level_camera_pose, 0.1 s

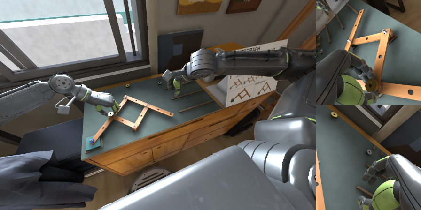R 78 359 378, 0 100 0, -36 0 93, 30, tips 15 24 124, 24 69 126, 6 69 125, -10 41 66, -21 39 59. L -234 438 297, 0 100 -1, -97 -1 -22, 19, tips 14 -25 124, 24 -60 125, 7 -60 125, -10 -41 64, -21 -39 58. Base. Head -21 51. Camera 494, 0 78 63, 100 0 0
R519590344500600500464500593030t500500500i500500500m500500500r500500500l500500500 L441610324500600499403499478019t500500500i500500500m500500500r500500500l500500500 B500500500 E500500

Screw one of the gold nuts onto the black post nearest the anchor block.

Rt500499500 L441610324500600500414500449004t503483496i499507498m499508497r500500497l501499497 E501500
